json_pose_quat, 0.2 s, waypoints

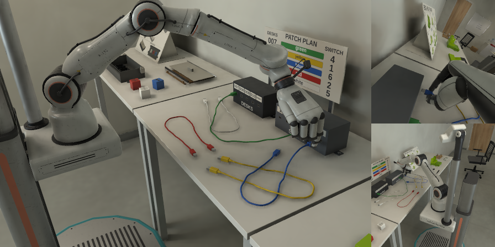R 725 -428 64, 18 -4 -98, -14 -99 2, 2, tips 21 48 177, 23 79 179, 9 64 88, -15 61 79, -31 60 72. Base. Camera -31 -1128 663, 36 81 -47, 89 -44 -7
{"arm": {"position": [0.725, -0.428, 0.064], "rotation": [0.016, 0.993, -0.068, 0.093], "gripper": 0.002, "thumb": [0.021, 0.048, 0.177], "index": [0.023, 0.079, 0.179], "middle": [0.009, 0.064, 0.088], "ring": [-0.015, 0.061, 0.079], "little": [-0.031, 0.060, 0.072]}, "base": [0.000, 0.000, 0.000]}

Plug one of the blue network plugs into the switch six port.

{"arm": {"position": [0.729, -0.427, 0.063], "gripper": 0.000, "thumb": [0.023, 0.058, 0.175], "index": [0.024, 0.068, 0.175], "middle": [0.009, 0.064, 0.089], "ring": [-0.015, 0.062, 0.079]}}
